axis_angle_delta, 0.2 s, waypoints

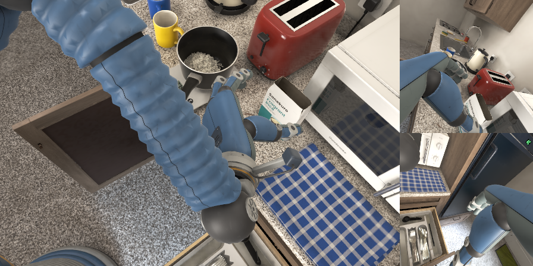R 590 111 700, 0 0 -100, 100 0 0, 154, tips 26 -17 196, 37 167 199, 7 168 200, -22 168 194. L 681 627 671, 59 63 -50, 73 -68 0, 143, tips 27 10 198, 42 -159 200, 11 -160 200, -18 -64 106. Camera 571 256 1237, -4 43 -90, 99 15 3

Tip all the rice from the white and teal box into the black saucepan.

done
